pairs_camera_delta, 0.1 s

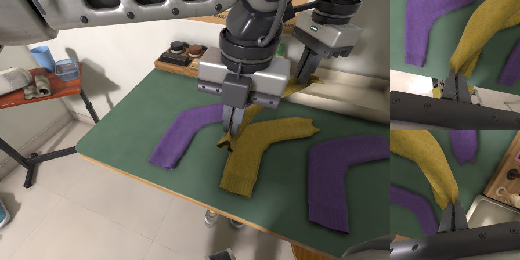R 244 -119 430, 0 67 74, -23 -72 66, 4. L 64 -8 329, 0 67 74, 93 27 -25, 3. Base. Head -15 48. Camera 1149, 0 -67 -74

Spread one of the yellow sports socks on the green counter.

R: position x=+0 y=+2 z=+2 grip=+2 | L: position x=+0 y=+3 z=+3 grip=+1 | base forward=+0 left=+0 turn_left=+0.0 | head pan=-0.1 tilt=+0.0
